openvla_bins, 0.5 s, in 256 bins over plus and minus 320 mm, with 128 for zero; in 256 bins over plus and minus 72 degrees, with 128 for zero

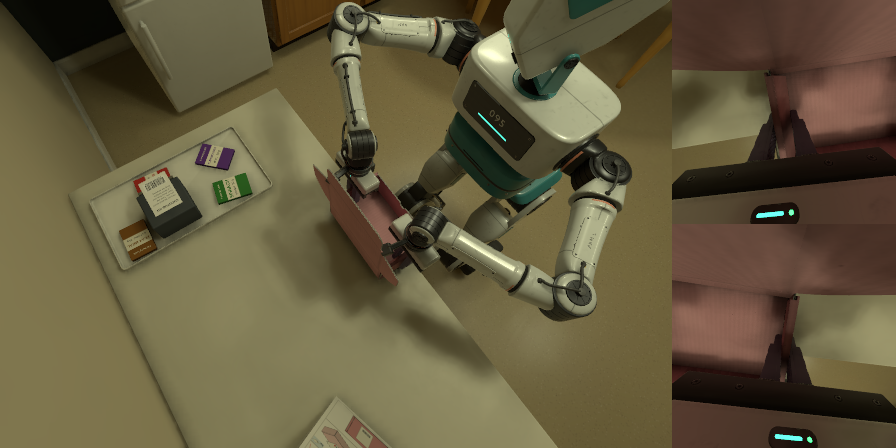R 49 -76 1128, -3 39 92, -55 -77 32, 9. L 172 94 1052, -6 36 93, -55 -79 27, 23. Base. Camera 1808, 1 -38 -92

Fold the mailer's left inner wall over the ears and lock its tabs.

128 128 128 128 128 128 0 126 123 121 128 128 128 0 128 128 128
